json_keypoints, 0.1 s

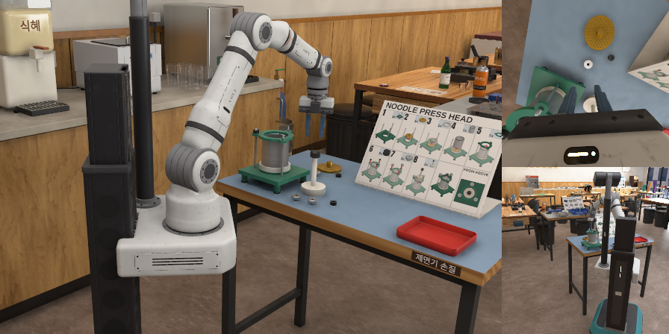R 470 406 160, 0 0 -100, 95 -31 0, 34. Base. Camera 49 -1415 656, 11 94 -32, 99 -11 3
{"arm": {"points": [469.9, 405.5, 279.8, 444.3, 413.9, 159.8, 495.5, 397.4, 159.7]}, "base": [0.0, 0.0, 0.000]}

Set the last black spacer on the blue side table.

{"arm": {"points": [429.5, 402.6, 318.4, 403.9, 413.2, 198.6, 453.1, 391.4, 198.3]}, "base": [0.3, 0.0, 0.000]}
